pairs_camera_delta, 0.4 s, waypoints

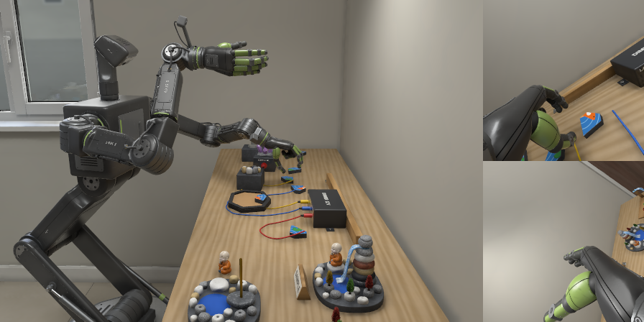R 32 -312 1264, 89 -28 37, 46 45 -77, 96, tips 15 -12 123, 21 106 124, 4 106 125, -13 107 122, -28 104 102. L 188 24 1720, 36 91 19, -93 34 12, 46, tips 15 -17 124, 24 -78 126, 6 -78 125, -10 -40 65, -22 -39 59. Base. Camera 579, -1 -96 -27

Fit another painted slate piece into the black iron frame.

R: position x=+0 y=+0 z=+1 | L: position x=-1 y=-4 z=+84 rotation rx=+2.6 ry=-8.1 rz=+12.9 grip=+1 thumb thumb_x=+0 thumb_y=+1 thumb_z=+0 middle middle_x=+0 middle_y=+0 middle_z=+0 ring ring_x=+0 ring_y=+0 ring_z=+0 little little_x=+0 little_y=+0 little_z=+0 | base forward=+0 left=+0 turn_left=+0.0
